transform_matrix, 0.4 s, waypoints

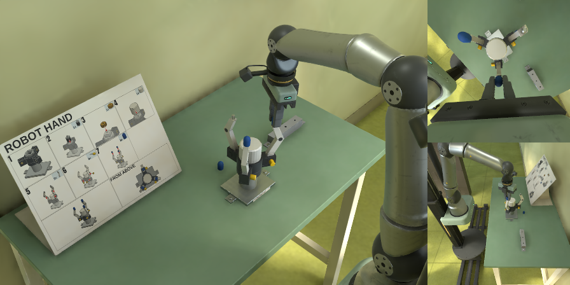R 468 -104 224, 1 2 -100, 86 -51 0, 16. Base. Camera -166 775 1073, 53 -54 -65, -72 -70 0
matrix: 0.510 0.860 0.010 0.468 0.860 -0.510 0.015 -0.104 0.018 0.001 -1.000 0.224; gripper: 0.016
base: 0.000 0.000 0.000

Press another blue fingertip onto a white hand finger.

matrix: 0.510 0.860 0.006 0.468 0.860 -0.510 0.016 -0.103 0.017 -0.003 -1.000 0.210; gripper: 0.000
